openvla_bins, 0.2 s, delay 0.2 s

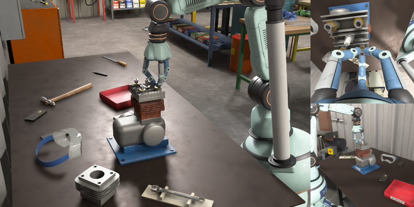R 9 -74 1245, 1 91 41, 97 10 -23, 7, tips 0 -12 145, 9 6 145, -10 5 145. Base. Camera 711, 0 -91 -41

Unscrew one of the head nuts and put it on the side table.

128 128 128 128 126 129 21 128 121 130 136 133 131 120 133 131 128 128 128
